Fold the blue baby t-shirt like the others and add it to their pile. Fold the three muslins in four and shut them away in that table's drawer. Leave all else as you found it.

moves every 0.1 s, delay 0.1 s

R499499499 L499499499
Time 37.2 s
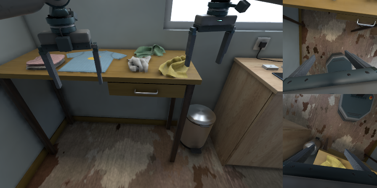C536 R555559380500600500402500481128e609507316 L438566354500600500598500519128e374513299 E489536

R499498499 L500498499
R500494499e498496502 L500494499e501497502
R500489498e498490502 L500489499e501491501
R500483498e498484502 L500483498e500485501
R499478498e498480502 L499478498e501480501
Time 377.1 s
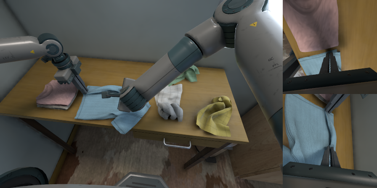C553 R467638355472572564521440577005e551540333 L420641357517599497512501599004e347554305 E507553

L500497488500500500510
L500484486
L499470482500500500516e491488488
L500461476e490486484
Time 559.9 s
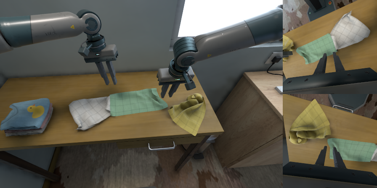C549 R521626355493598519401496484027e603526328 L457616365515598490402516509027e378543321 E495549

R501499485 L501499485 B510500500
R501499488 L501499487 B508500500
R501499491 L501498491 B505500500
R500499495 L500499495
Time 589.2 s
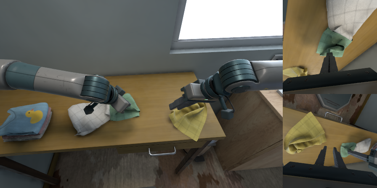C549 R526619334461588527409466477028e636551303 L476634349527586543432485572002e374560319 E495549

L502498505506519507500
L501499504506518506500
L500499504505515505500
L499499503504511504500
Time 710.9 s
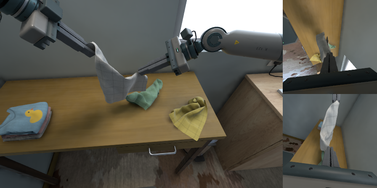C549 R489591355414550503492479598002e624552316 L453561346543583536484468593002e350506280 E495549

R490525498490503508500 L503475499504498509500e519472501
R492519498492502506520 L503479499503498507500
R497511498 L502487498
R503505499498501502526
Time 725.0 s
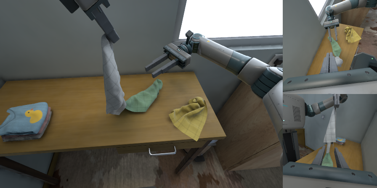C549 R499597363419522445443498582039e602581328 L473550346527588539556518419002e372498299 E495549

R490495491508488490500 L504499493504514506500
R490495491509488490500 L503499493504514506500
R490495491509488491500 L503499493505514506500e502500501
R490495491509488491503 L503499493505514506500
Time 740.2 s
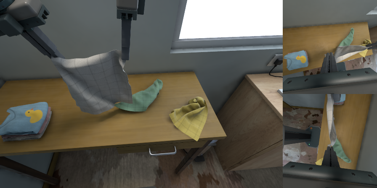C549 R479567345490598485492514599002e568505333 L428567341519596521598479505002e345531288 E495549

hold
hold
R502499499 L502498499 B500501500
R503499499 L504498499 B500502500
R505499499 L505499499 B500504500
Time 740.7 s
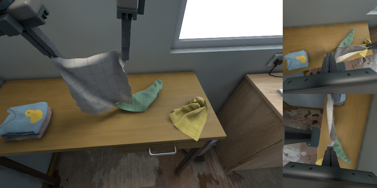C549 R479567345490598485492514599002e567505333 L428567341519596521598479505002e345531288 E495549

R507499499e504498498 L506499499e504496504 B500505500
R508499499e505498498 L508499499 B500506500
R510499499 L510499499 B500507500
R511499499 L512499499 B500509500
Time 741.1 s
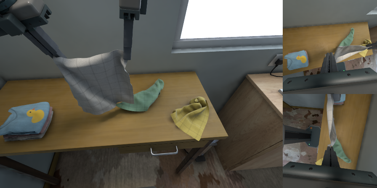C549 R480567345490598485492514599002e569504332 L430567341519596521598479505002e346529289 E495549

R513499500 L513499500 B500510500
R514499500 L514499500 B500510500
R515499500 L515499500 B500511500
R517499500 L517499500 B500513500
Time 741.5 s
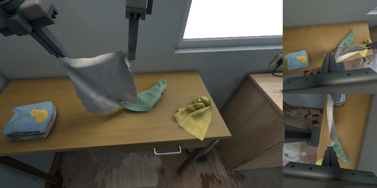C549 R484567346490598485492514599002e573504331 L434567341519596521598479505002e349529292 E495549

R518499500 L518499500 B500514500
R518499500 L518499500 B500514500
R519499500 L519499500 B500515500
R521499501 L520498500 B500515500
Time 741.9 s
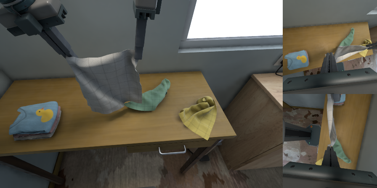C549 R490567346490598485491514599002e578505330 L439567342519596521598479505002e352527296 E495549

R521499501 L521498501 B500516500
R522499501 L522499501 B500516500
R521499500 L522499501 B500516500
R522499500 L522499500e516493513 B500517500
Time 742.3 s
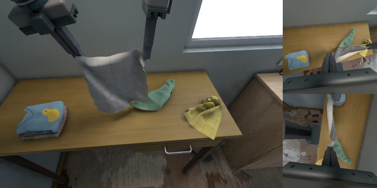C549 R497567347490598485492514599002e584506329 L446566342519596521598479505002e357526300 E495549

R522499500 L522499500 B500517500
R521499501 L521499500 B500517500
R521499501e515501494 L521499500 B500516500
R521500501 L521499501 B500516500
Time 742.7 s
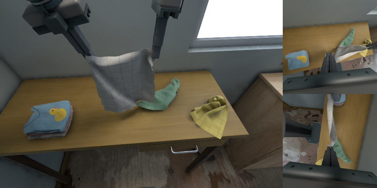C549 R504567347490598485492514599002e590507327 L453566343519596521598479505002e362523305 E495549

R521499500 L521499501 B500515500
R521500500 L520499500 B500515500
R520499500 L520499500 B500515500
R518499500 L518499500 B500514500
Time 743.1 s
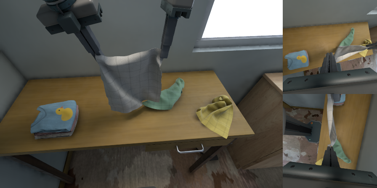C549 R511567348490598485491514599002e596508325 L460566343519596521598479505002e367522309 E495549

R516499500 L517499500 B500513500
R516499500 L516499500 B500512501
R515500500 L515499500 B500511500
R514499500 L514499500 B500510500
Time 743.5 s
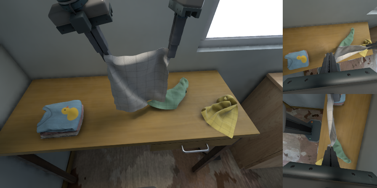C549 R517567348490598485492514599002e600509323 L466566344519596521598479505002e373521312 E495549

R513499499 L513499499 B500509500
R511499499 L511499499 B500508500
R509499499 L509499499 B500507500
R507499499 L507499499 B500506500
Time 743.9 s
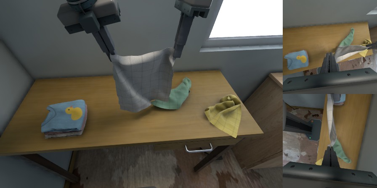C549 R521567348490598485491514599002e604510321 L470566344519596521598479505002e376520314 E495549

R506499500 L506499499 B500504500
L504499500 B500503500
R503499499 L503499500
hold
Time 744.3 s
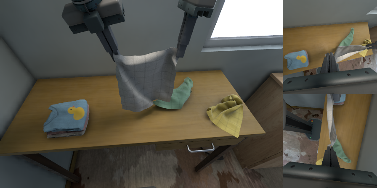C549 R523567349490598485491514599002e605511320 L473566344519596521598479505002e378520316 E495549

hold
hold
R500499499
hold
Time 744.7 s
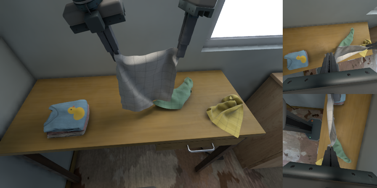C549 R523567349490598485491514599002e605511320 L473566344519596521598479505002e378520316 E495549

hold
R500499496500503499500 L500499502500502500500
R500499493500507499500 L500499505500503501500
R500498489501511498500 L501499509500506501500
R500498487501514498500 L502499512500507501500
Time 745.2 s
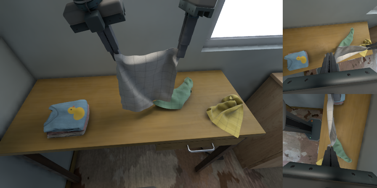C549 R524567348490598485495514599002e606511320 L473566345519596521598479503002e379520316 E495549

R500498485501517497500 L504499515500509501500
R500498484501520497500 L505498518500511502500
R500498483501522496500 L506498519501512502500
R500499482501523496500 L506498520501512502500
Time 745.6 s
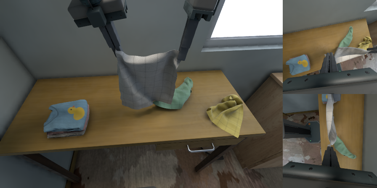C549 R524566344491599488514513598002e608508317 L474566351520596518598481493002e381522318 E495549

R500498483501523496500e500485491 L507499519501512502500
R498498483501524497500 L508499519500512502500
R497498484500524497500 L509499518500512502500
R495498484500524498500 L510498518500512501500
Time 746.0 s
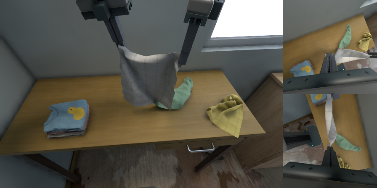C549 R524566338492599492541510591002e608503314 L476566358520597515596483479002e385523321 E495549

R494498485500523498500 L511498518501512501500
R492498485500523498500 L513498518501513500500
R490498486500523498500 L515499517501513500500
R489498487500523498500e489483495 L516499517501513500500
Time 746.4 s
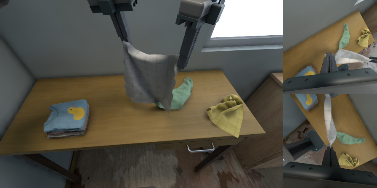C549 R522566333493600494565509576002e607499311 L480566364521597512592485465002e391525324 E495549

R489498488500524498500 L517499516501512501500
R489498489500524499500 L519498515501512501500
R488498491500524500500 L522498514500512500500
R487498492500523500500 L524498513500512500500
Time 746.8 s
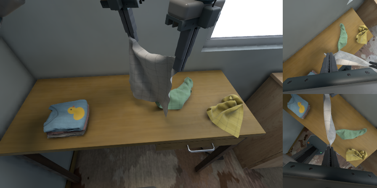C549 R518566329494600496583507555002e604493309 L486566370522597509586485452002e400525327 E495549

R486499493500523500500 L527499512500513499500
R486499493500522500500 L529499511500512499500
R486499494500521500500 L529499510500511499500
R488498495500519501500 L528498508500510499500
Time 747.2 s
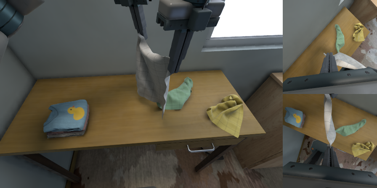C549 R514565327493600498595507530002e600488308 L495565375523597505578484440002e410526330 E495549

R490498496500515501500e490490497 L524498506500508499500
R492499497500512500500 L519499504500506500500
R494499498500507500500 L511499501
hold
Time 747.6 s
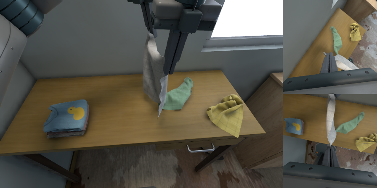C549 R510565326492600499599508511002e597484307 L504565378524597501571483432002e420526332 E495549

L500499499
hold
hold
hold
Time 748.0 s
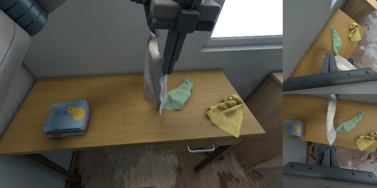C549 R510565326492600499599508508002e596484306 L506565378524597502571484431002e422526332 E495549

hold
R498499499 L498499499
L497499499
hold
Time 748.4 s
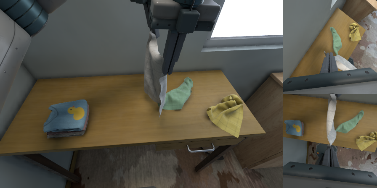C549 R510565326492600499599508508002e596484306 L506565378524597501571484431002e422526332 E495549

L498499498500501499500
hold
hold
L499499499500500500500
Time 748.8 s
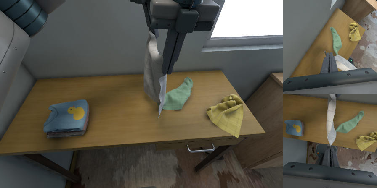C549 R509565326492600499599508508002e596483307 L505565378525597501570483431002e422526332 E495549

hold
hold
E503500
E507500
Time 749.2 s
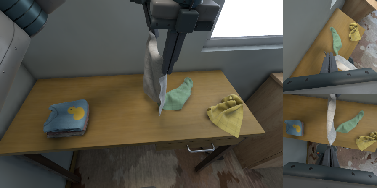C549 R509565326492600499599508508002e596483307 L505565378524597501570483431002e422526332 E495549

E508500
hold
hold
hold
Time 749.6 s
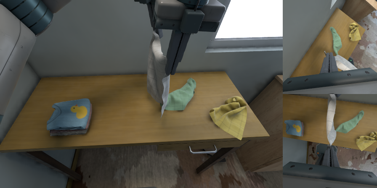C549 R512565326492600499600508505002e598483304 L509565378524597501568483429002e424526334 E497549

hold
hold
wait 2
R499500498 L500499498
R503502498 L504501499
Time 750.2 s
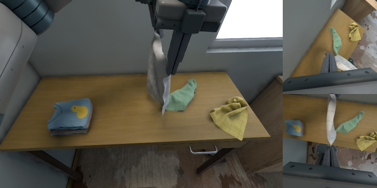C549 R512565326492600499600508505002e598483303 L510565378524597500568483429002e425526334 E497549

R508505498501500500500 L509504499501500500500
R514509498 L513508500502500500500
R516512499502501500500 L515512500
R513516498502501500500 L513516499503500500500
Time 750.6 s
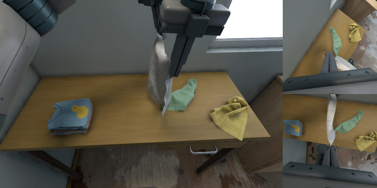C549 R516567325492600500600508505002e601485303 L513567378524597501568484429002e427527334 E497549

R508519498503500499500 L509519499
R501525498502500498500 L501524499
R494529499501500497500 L494529499
R488532498500500496500e477503519 L487532498e485518503
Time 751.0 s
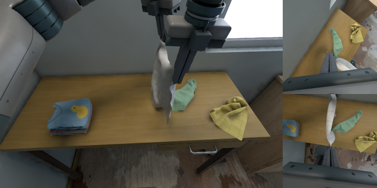C549 R518575325493600503600507505002e603487303 L515575378524597504568486428002e428530335 E497549

R483531498500500496500e471501521 L484532498500500500500
R480529497501500497500e466501521 L479530498500500501500
R476528497501500497500 L477527497
R473526497501500497500 L473526497500500502500
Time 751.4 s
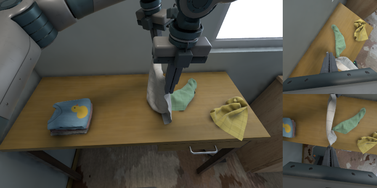C549 R513586325497600503600502505002e594487310 L510586378524597504568486428002e422536336 E497549

R470525497500500497500 L470525497500500502500
R469523497500500497500 L469524497500500502500
R468523497500500497500 L469523497500500502500
R469522497501500497500 L469522497500500502500
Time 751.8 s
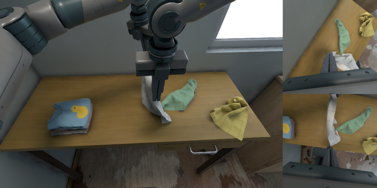C549 R503595324502600502600498505002e579488317 L501595377522598504569488428002e413541335 E497549

R469522497 L469521497500500503500
R469521497501500498500 L469521497499499503500
R468520497500500498500e455509512 L469521497499499503500
R468519497500500498500e454510510 L468520498500499503500
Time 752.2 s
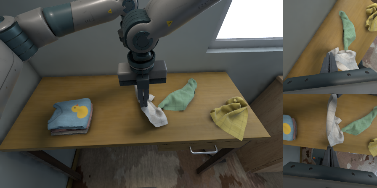C549 R493602324505600503600495505002e564491323 L490603377519598504570489429002e405546334 E497549

R467519498501500498500 L468519497500500503500
R467518497501500498500 L467518497500500503500
R467517497501500498500 L467518497
R467516497500500498500 L467517497500499503500
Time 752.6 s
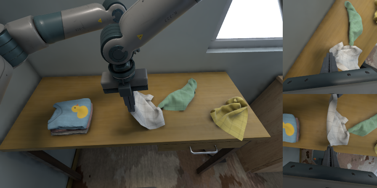C549 R481609323508600503600492505002e548494326 L479609376516599504570491429002e397549331 E497549

R467516497500500498500 L467516497500499503500
R467515497500500498500 L467515497499499503500
R467515497501500498500 L467515497499499503500
R466514497501500498500 L466514497500498503500
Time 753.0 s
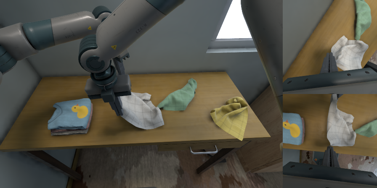C549 R470615323511599503599489505002e534499327 L468615376513599503571493430002e389552328 E497549

R465513497 L466514497500498503500
R465512497500500498500 L466512497500498503500
R466511497 L466511497500499504500
R466510497501500499500 L466510497500499504500
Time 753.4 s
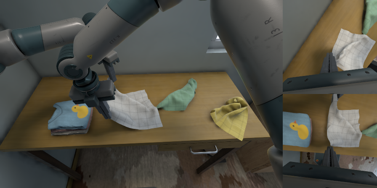C549 R458620322514599503599486505002e521505327 L456620375510599503573495432002e381554324 E497549

R467508497501500499500e470523498 L466508498500499503500
R469506497e475527501 L468506498500499503500
R471505497500500499500e478528502 L471505498500499502500
R475503498e482526502 L475504498500499502500
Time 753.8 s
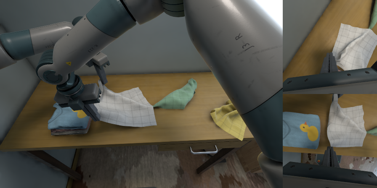C549 R446622321515599503599485505002e510512326 L444623375506600504574498433002e374555320 E497549

R479503499e485526503 L479503498500499502500
R482502498e488522502 L482501498500499502500
R486501498501500500500e487515499 L486500498
Re491509499 L491499498
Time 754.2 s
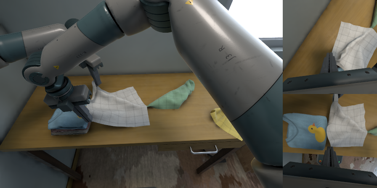C549 R439624321516599503599484505002e505520327 L437625374504600503575499434002e370556317 E497549

hold
R500499499500500500500 L500499499
R501499499
hold
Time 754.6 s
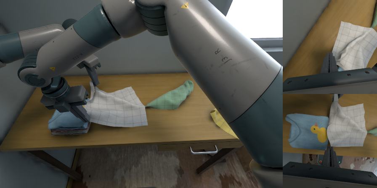C549 R437624321516599504599484505002e503521326 L435625374504600503575499434002e368556316 E497549

hold
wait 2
R503499499 L503498499
hold
hold
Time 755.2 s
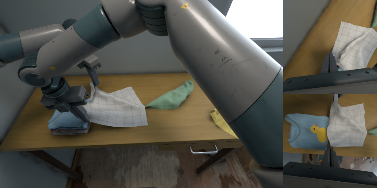C549 R437624321516599504599484505002e503521326 L435625374504600503575499434002e369556316 E497549

hold
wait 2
L500506500501498501500
R502500500501500500500 L499513501501497502500
R502501500 L498521502502496503500
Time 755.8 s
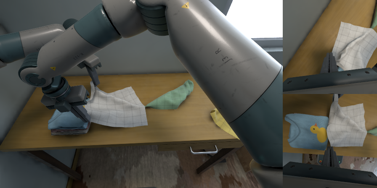C549 R437624321516599504599484505002e503521326 L435625374504600504575500434002e369556317 E497549

R502501501502500500500 L498525501503495503500
R502501500 L498527500503494503500
R502501500502500500500 L498527498504493503500e500511499
R502501500502500500500 L499524497504493503500
